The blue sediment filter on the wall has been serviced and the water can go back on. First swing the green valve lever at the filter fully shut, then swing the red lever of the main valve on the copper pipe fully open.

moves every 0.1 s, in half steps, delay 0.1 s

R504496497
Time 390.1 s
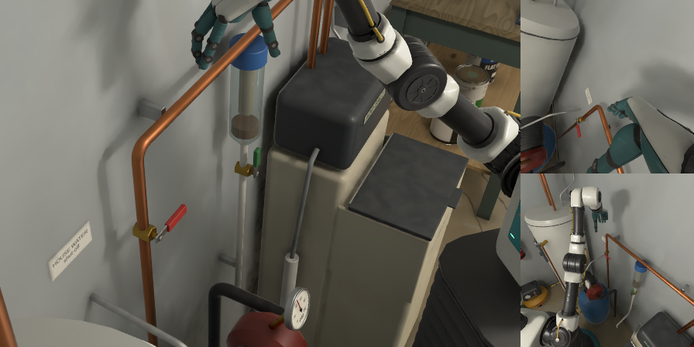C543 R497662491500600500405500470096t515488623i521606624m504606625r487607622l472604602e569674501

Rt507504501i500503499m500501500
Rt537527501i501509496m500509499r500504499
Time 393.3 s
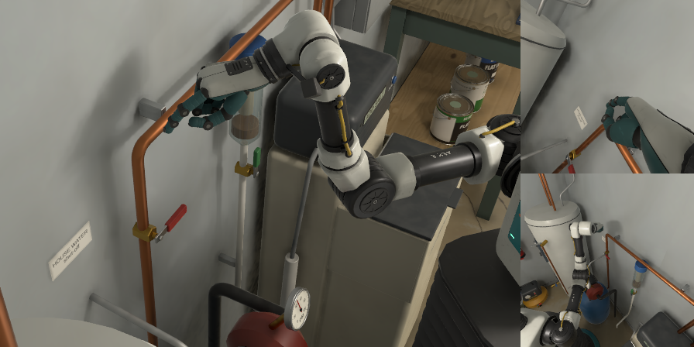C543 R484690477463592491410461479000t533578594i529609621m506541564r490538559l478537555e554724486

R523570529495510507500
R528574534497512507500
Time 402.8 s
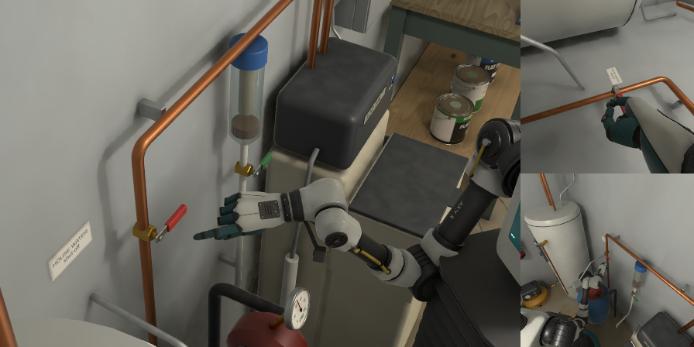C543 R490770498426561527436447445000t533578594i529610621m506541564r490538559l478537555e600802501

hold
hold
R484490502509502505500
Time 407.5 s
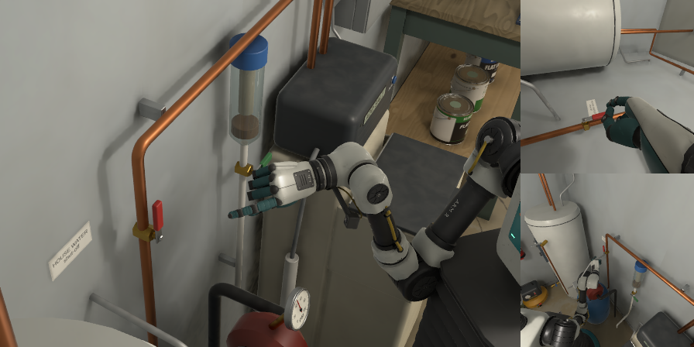C543 R501743490412547508463443427000t533578594i529610621m506541564r490538559l478537555e593798498

hold
hold
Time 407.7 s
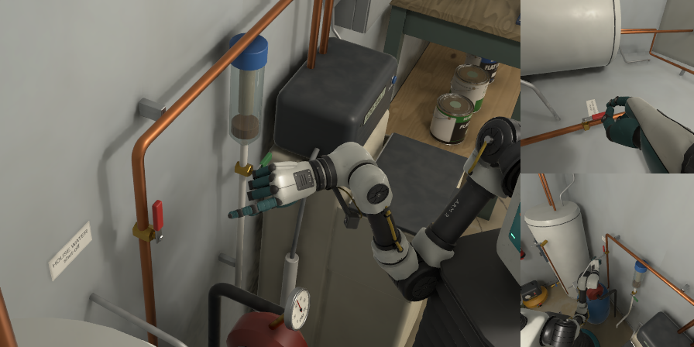C543 R501743490412547508463443427000t533578594i529610621m506541564r490538559l478537555e593798498

hold
hold
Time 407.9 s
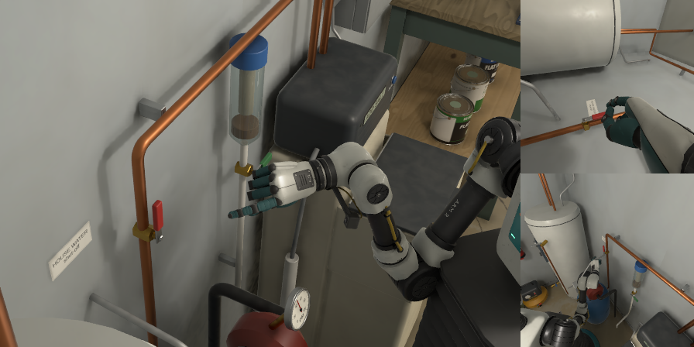C543 R501743490412547508463443427000t533578594i529610621m506541564r490538559l478537555e593798498

done
